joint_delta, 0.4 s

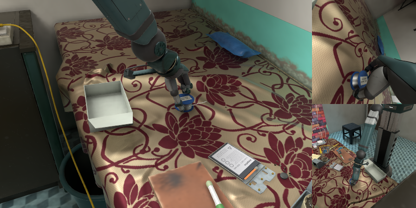R joints -19 109 36 -6 -33, 699 209 20, 25 -26 -93, 72 70 0, 33, tips 15 13 124, 15 78 125, 6 44 75. Torso joints 870. Camera 378 -315 424, 33 76 -56, 92 -40 1

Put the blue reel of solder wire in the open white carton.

R500500500500500479t500503499i500493499m500499500
